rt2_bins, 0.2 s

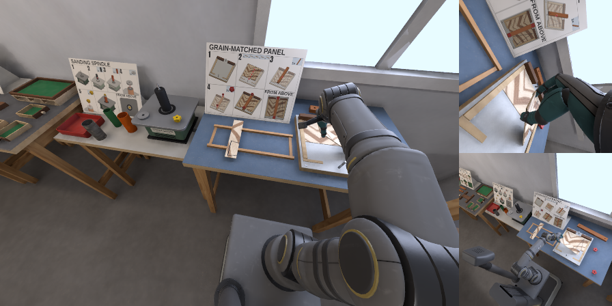R 452 -76 989, 0 -41 -91, 100 0 0, 24, tips 13 13 105, 13 64 106, 5 37 57. Base. Camera 12 172 1371, 59 11 -80, 18 -98 0

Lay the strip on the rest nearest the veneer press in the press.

0 128 128 99 131 127 128 226 128 128 128 128 128 128 128 128 128 128 128 128
